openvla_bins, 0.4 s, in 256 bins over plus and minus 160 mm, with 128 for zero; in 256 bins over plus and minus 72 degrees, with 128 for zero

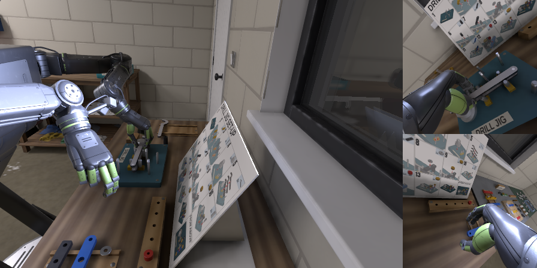R -240 122 538, -6 90 42, 75 32 -58, 47, tips 15 16 124, 24 78 125, 6 78 126, -10 40 66, -22 39 59. L -232 42 843, -4 89 45, -100 -3 -4, 10, tips 16 -34 124, 24 -59 125, 8 -59 124, -10 -43 56, -22 -42 51. Base. Camera 478, 6 -90 -43

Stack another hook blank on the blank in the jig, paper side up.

128 128 128 128 128 128 125 128 128 128 128 128 128 128 128 128 128 128 128 128 128 128 128 131 129 128 128 128 0 128 127 128 127 129 128 128 128 128 128 128 128 128 128 128 128 128 128
